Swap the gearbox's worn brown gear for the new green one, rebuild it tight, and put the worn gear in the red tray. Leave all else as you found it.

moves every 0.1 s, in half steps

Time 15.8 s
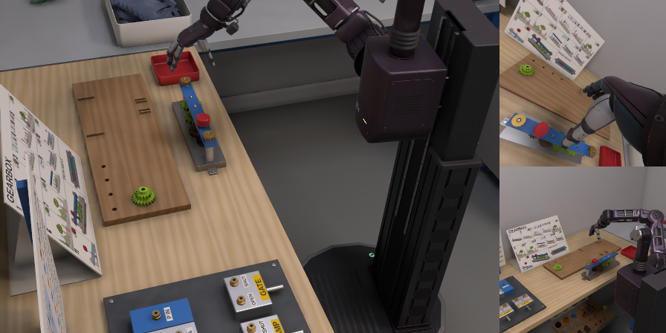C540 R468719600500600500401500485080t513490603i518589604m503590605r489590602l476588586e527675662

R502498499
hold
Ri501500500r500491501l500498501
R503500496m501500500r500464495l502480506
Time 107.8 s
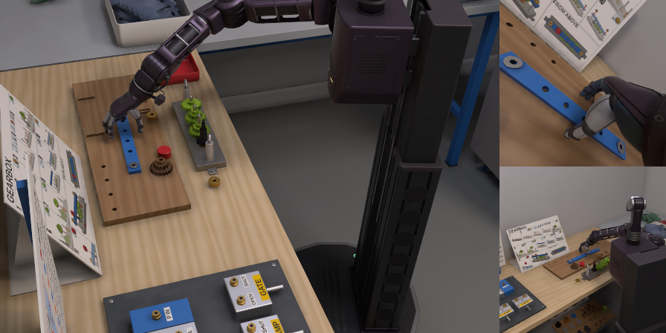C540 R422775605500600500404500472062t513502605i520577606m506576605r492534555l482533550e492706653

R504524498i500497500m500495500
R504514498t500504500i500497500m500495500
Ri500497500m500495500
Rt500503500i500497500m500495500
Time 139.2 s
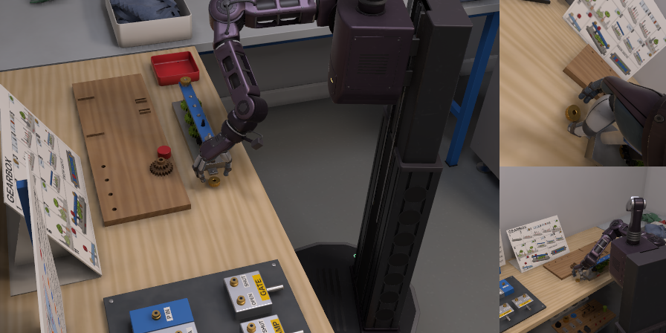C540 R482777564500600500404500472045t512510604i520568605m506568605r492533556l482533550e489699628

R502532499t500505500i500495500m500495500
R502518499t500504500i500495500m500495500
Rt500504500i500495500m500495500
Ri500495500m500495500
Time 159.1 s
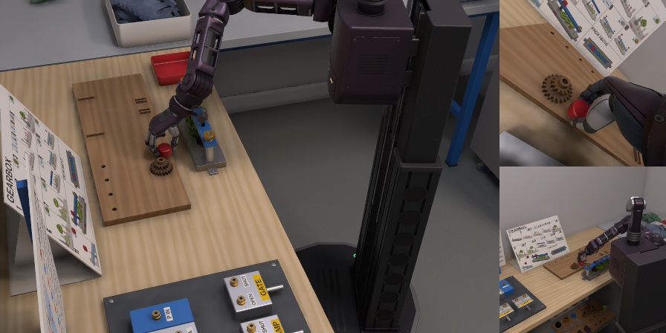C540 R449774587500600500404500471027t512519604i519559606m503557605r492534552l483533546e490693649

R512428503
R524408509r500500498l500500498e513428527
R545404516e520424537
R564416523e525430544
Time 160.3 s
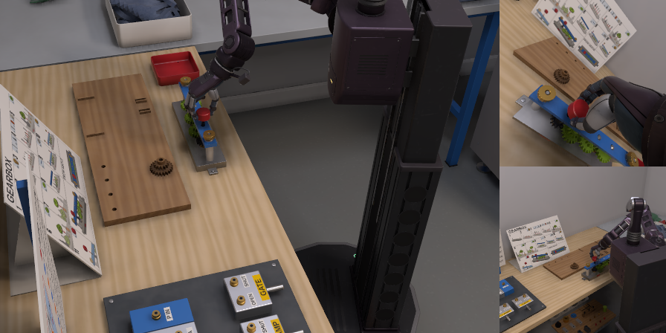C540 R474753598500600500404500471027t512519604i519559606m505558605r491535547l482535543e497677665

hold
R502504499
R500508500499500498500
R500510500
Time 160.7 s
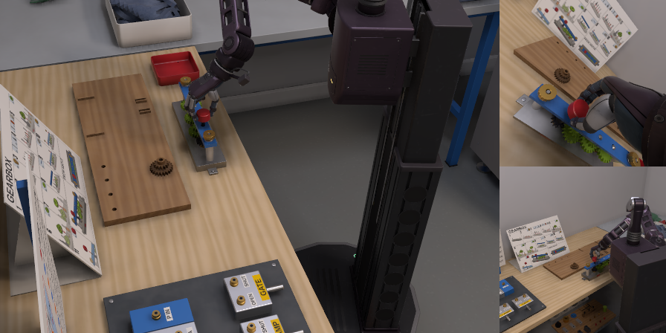C540 R474754599500600500404500471027t512519604i519559606m505558605r491535547l482535543e497677665

R502508499500500500500
R501510497
R501512497
R501514497
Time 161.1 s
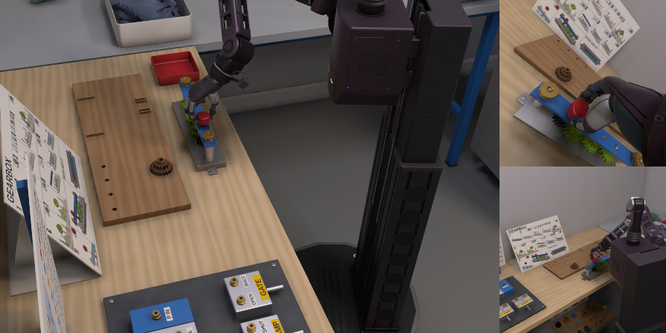C540 R474757599500600500404500471027t512519604i519559606m505558605r491535547l482535543e497679665

R502516499
R502516499
R504518498
R502522499
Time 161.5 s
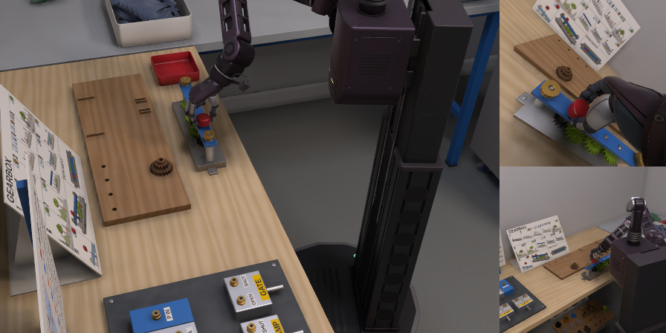C540 R474758598499600500404499471027t512519604i519559606m505558605r491535547l482535543e496681665

R502522499
hold
hold
R502510499
R502500499
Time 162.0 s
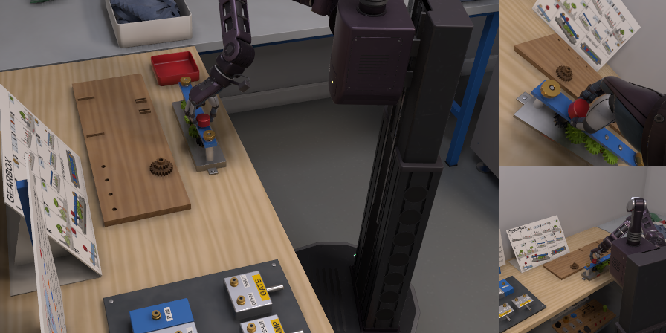C540 R474758598499600500404499471026t512519604i519559606m505557605r491535547l482535543e496681665

R502494499
R502490499
R502490499
hold
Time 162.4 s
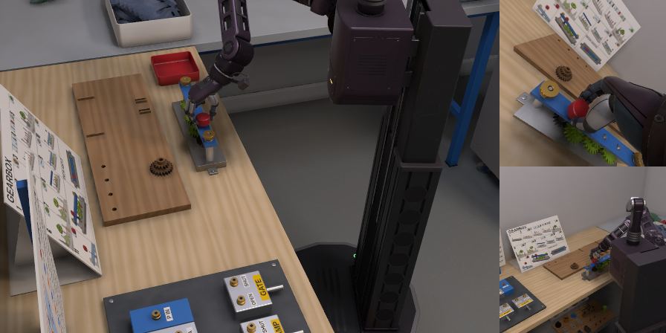C540 R474757599500600500404500471027t512519604i519559606m505558605r491535547l482535543e496680665

hold
R504498498t503528490i499484495m500486494r500501500
R504500498t501510498i500495499m500495499r500501500
Rt500499500i500501500m500501500r500499500
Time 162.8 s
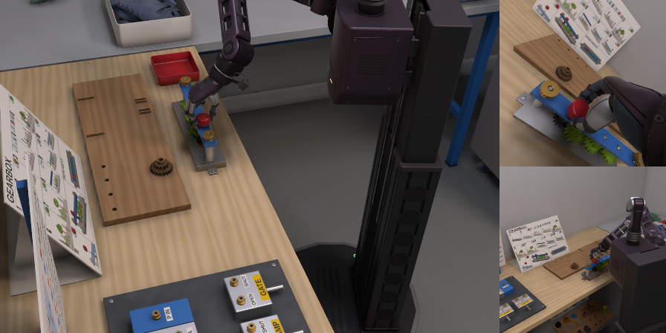C540 R474758599500600500404500471028t512518605i520559606m505558606r491536547l482535543e496680665

R504496498t500497500i499503500m500503500r500499500
R502478499t500495500i499505500m500505500
R498458496t500485499i499515499m500516499r500500501l500498502
R486448480t500488499i500513499m500514499r500499505l500499502
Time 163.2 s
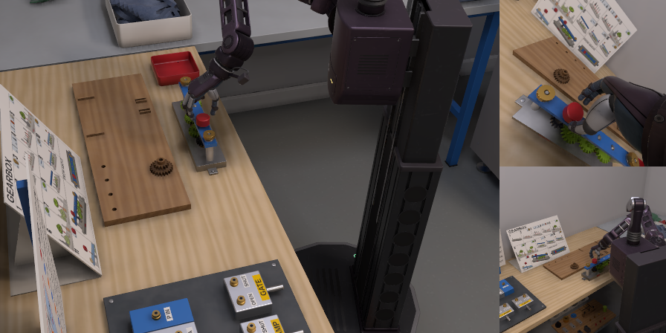C540 R474752598500600500404500471048t512509604i519570606m505569605r491535548l482534544e497677666

R469448462t500493500i500508500m500509500l500498505
R443470441m500501500e485474445
R427494426i500499500r500500502l500500503
R420516418r500500502l501500501
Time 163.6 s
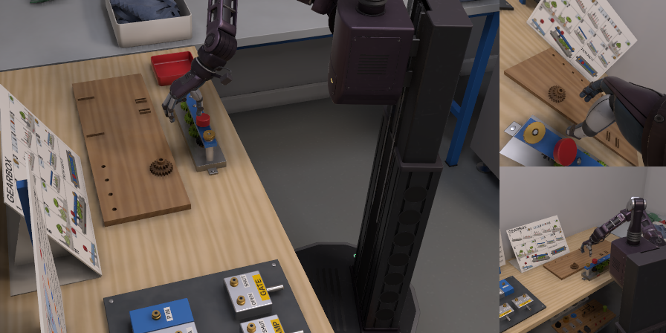C540 R461748586501600500404501471056t512505605i519574606m505573605r491534553l481533548e495672655

R423530421l501500501
R435552433r500500502e475570437
R451574448l500500501e480584448
R473584471l500500501
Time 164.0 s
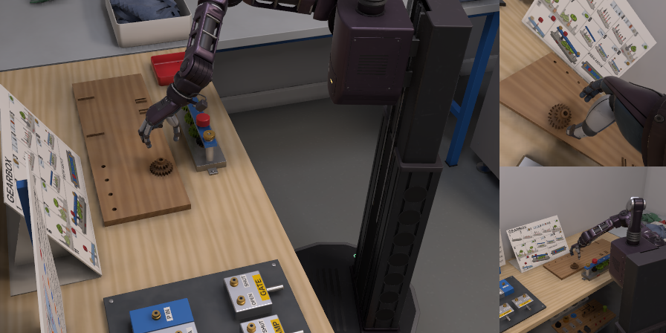C540 R449759574501600500404501471055t512505605i519573605m505573605r491534555l482533549e490684641

R490574487r500500501
R501546497
hold
hold
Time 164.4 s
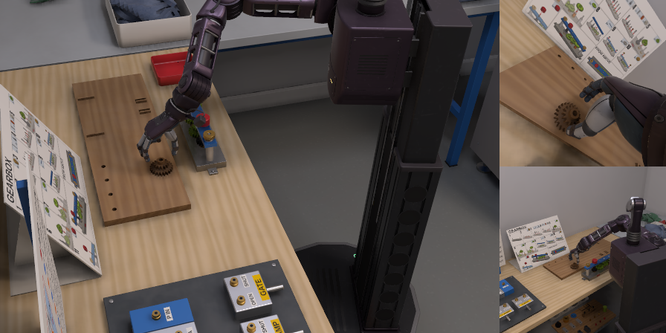C540 R448767573500600500404500471056t512505605i519573605m505573605r492534556l482533550e489692638

R502502499
hold
R502512499t501504500i500495500m500495500
R503532501
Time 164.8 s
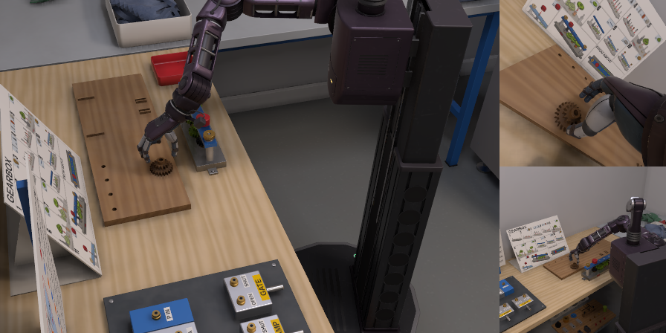C540 R448769573500600500404500471052t512506605i519571605m505571605r492534556l482533550e489693638

R503542501t500504500i500495500m500495500e502554510
R500532500t500504500i500495500m500495500e502548510
R500516500t500504500i500495500m500495500e502522504
R502504499t500504500i500495500m500495500
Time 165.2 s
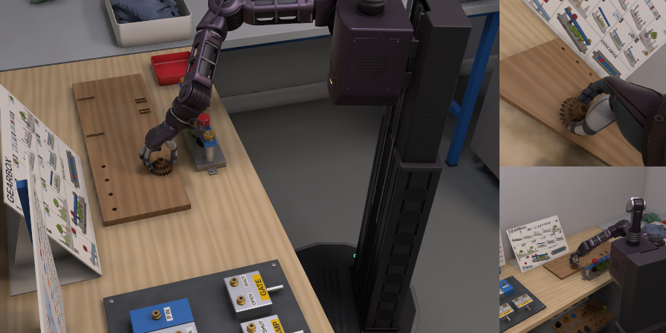C540 R448775573500600500404500471041t513511605i519565605m505565605r492534556l482533550e489700639

Rt500504500i500495500m500495500
Rt500504500i500495500m500495500
Rt500501500i500495500m501500500
Rt500499500i500495500m500501500
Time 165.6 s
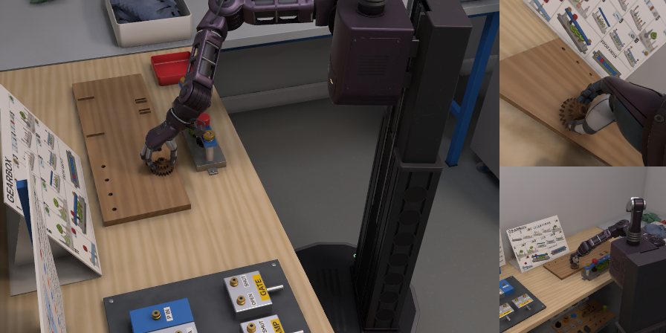C540 R448775573500600500404500471035t513513605i520560605m505562605r492534556l482533550e489700639

Rt500505499i500498499m500498499
R500502500t501513498i500496499m500494499r500500498l500500498
R499500498t501520496i499494498m500491498
R499496498i499493499m500492498r500500497l501500498
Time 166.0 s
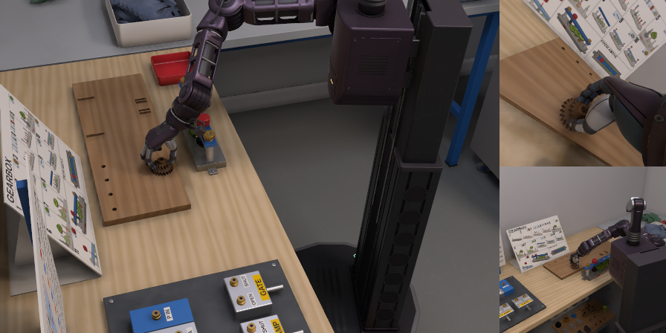C540 R448775573500600500404500471031t513516604i520559605m505561605r492534554l482533548e489700639

R499494498t501518496i499492498m500490497l501501498
R500490500r500500498
R502480504500504500500t501514497i499494498m500491497r500500498l500500498
R502468510500510500500t500512498i499496499m500492498r500500498l500500498
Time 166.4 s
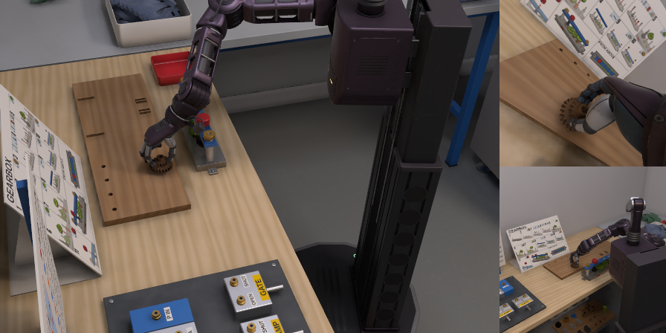C540 R448772574500600500404500473030t513516604i520558605m505561605r492534551l482534546e489699639

R504456531500516500500r500500498
R503444558501518502500r500500498l500500498
R502442585500518500500t501513498r500501498
R502448598500516500500t501515497i500494499m500491497r500501498l500501498
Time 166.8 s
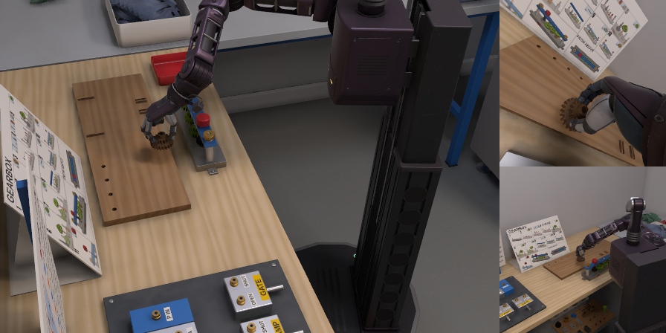C540 R448761587500600500401500485031t513516604i519558605m505561605r492534549l482534544e490692649

R502458603500516500500t501517496i500493499m499490497
R503464605502518499500t501518496r500501499
R504468607502518499500r500501499
R504470607502518499500m500490497l500501500
